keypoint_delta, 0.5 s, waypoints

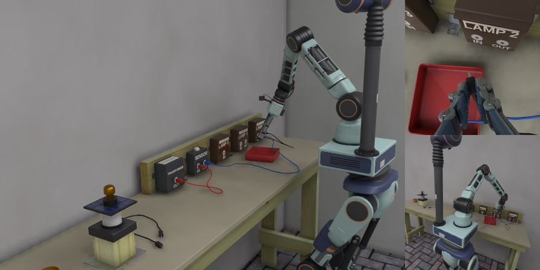R 283 599 2240, -43 90 2, 6 0 100, 13. Base. Camera 704, -1 26 97, 100 3 0

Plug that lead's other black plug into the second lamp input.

R447527469504500557518500527
